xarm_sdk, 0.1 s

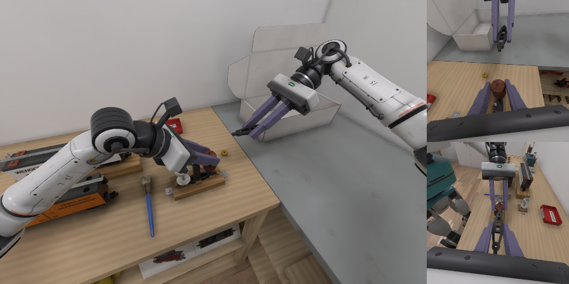R 518 -128 166, -25 71 -66, 95 32 -1, 27. L 479 -10 108, 39 -61 -68, -84 -54 0, 39. Base. Camera 154 -4 452, 75 -4 -67, -5 -100 0
right.set_servo_cartesian([517.6, -127.7, 166.2, -179.3, -49.0, 108.1])
right.set_gripper_position(181)
left.set_servo_cartesian([478.5, -9.8, 107.9, 179.8, -46.9, -57.1])
left.set_gripper_position(261)
base.move(0.0, 0.0, 0.0)

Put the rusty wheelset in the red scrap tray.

right.set_servo_cartesian([517.6, -127.8, 166.4, -179.3, -49.0, 108.1])
right.set_gripper_position(3)
left.set_servo_cartesian([484.8, -4.5, 146.8, 179.8, -46.9, -57.1])
left.set_gripper_position(0)
